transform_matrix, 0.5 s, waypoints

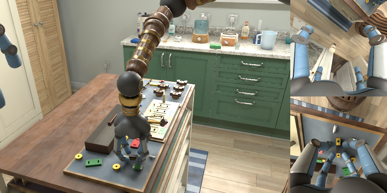R 494 103 42, 0 0 -100, 38 93 0, 40, tips 0 -30 179, 30 0 179, 0 30 179, -30 0 179. L 522 555 509, 0 0 -100, 0 -100 0, 195, tips 0 110 179, 110 0 179, 0 -110 179, -110 0 179. Base. Camera 92 719 664, 44 -77 -46, -87 -48 -2
right matrix: -0.925 0.380 -0.003 0.494 0.380 0.925 0.001 0.103 0.003 0.000 -1.000 0.042; gripper: 0.040; thumb: 0.000 -0.030 0.179; index: 0.030 0.000 0.179; middle: 0.000 0.030 0.179; ring: -0.030 0.000 0.179
left matrix: 1.000 0.000 -0.002 0.522 0.000 -1.000 0.000 0.555 -0.002 0.000 -1.000 0.509; gripper: 0.195; thumb: 0.000 0.110 0.179; index: 0.110 0.000 0.179; middle: 0.000 -0.110 0.179; ring: -0.110 0.000 0.179
base: 0.000 0.000 0.000

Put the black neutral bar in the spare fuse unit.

right matrix: -0.925 0.379 -0.001 0.493 0.379 0.925 0.002 0.103 0.002 0.001 -1.000 0.039; gripper: 0.034; thumb: 0.000 -0.025 0.179; index: 0.025 0.000 0.179; middle: 0.000 0.025 0.179; ring: -0.024 0.000 0.179
